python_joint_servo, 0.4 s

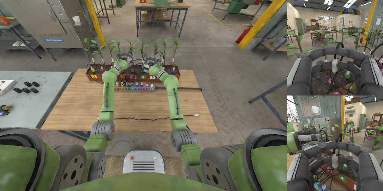R joints -5 -12 60 65 68 -43 51, 693 -14 1101, 81 58 0, 58 -81 0, 0, tips 22 -4 129, 18 7 133, -18 10 128, -18 -12 130. L joints 2 1 47 64 61 -39 54, 762 113 1099, 92 -39 0, -39 -92 0, 0, tips 17 8 129, 18 -5 129, -18 -12 128, -18 12 127. Torso joints 682. Base. Head 0 55. Camera 105 0 1518, 57 0 -82, 0 -100 0
right.servo_j([-0.091, -0.210, 1.042, 1.138, 1.187, -0.758, 0.888])
right.gripper.move(0.000)
right.move_thumb(0.022, -0.004, 0.129)
right.move_index(0.018, 0.007, 0.133)
right.move_middle(-0.018, 0.010, 0.128)
right.move_ring(-0.018, -0.012, 0.130)
left.servo_j([0.032, 0.023, 0.824, 1.119, 1.057, -0.673, 0.951])
left.gripper.move(0.000)
left.move_thumb(0.017, 0.008, 0.129)
left.move_index(0.018, -0.005, 0.129)
left.move_middle(-0.018, -0.012, 0.128)
left.move_ring(-0.018, 0.012, 0.127)
torso.move(0.682)
base.move(0.000, 0.000, 0.000)
head.move(0.001, 0.958)

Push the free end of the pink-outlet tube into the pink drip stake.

right.servo_j([-0.090, -0.210, 1.042, 1.139, 1.188, -0.758, 0.888])
right.move_thumb(0.018, 0.020, 0.107)
right.move_index(0.018, -0.031, 0.089)
right.move_middle(-0.018, -0.025, 0.097)
right.move_ring(-0.018, 0.025, 0.095)
left.move_thumb(0.018, -0.014, 0.110)
left.move_index(0.018, 0.028, 0.096)
left.move_middle(-0.018, 0.021, 0.100)
left.move_ring(-0.018, -0.021, 0.100)
base.move(0.005, 0.000, -0.017)
